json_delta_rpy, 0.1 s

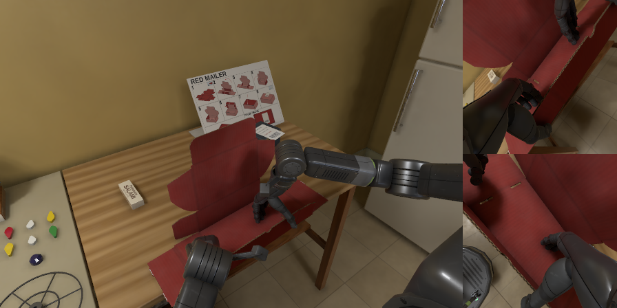R 433 -59 879, -39 -15 -91, 86 31 -41, 96, tips 15 -12 122, 21 108 123, 4 105 124, -13 109 120, -28 105 102. L 406 160 870, 5 -2 -100, -94 35 -5, 42, tips 15 -18 124, 21 -75 125, 4 -76 125, -13 -76 122, -27 -79 109. Base. Camera 31 328 1496, 70 -43 -57, -53 -85 -2

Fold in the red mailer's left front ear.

{"left": {"position": {"x": 9.9, "y": -0.9, "z": 0.6}, "rotation": {"roll": 0.0, "pitch": 0.2, "yaw": -0.8}}}
